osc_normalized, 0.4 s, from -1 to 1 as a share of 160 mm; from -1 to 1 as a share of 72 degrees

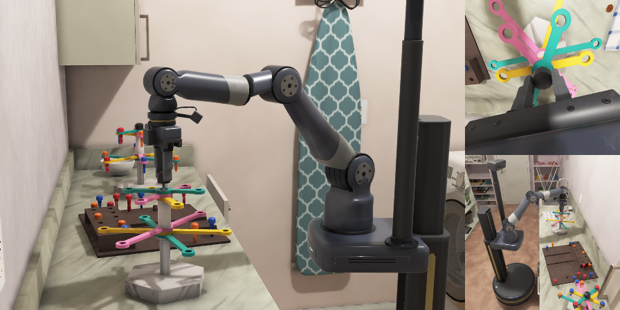R 568 311 289, -1 1 -100, -52 85 1, 31. Base. Camera 400 1821 633, 0 -98 -19, -100 0 0

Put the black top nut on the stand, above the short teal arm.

[-0.002, 0.006, -0.048, 0.000, 0.000, 0.000, 0.99, 0.000, 0.000, 0.000]
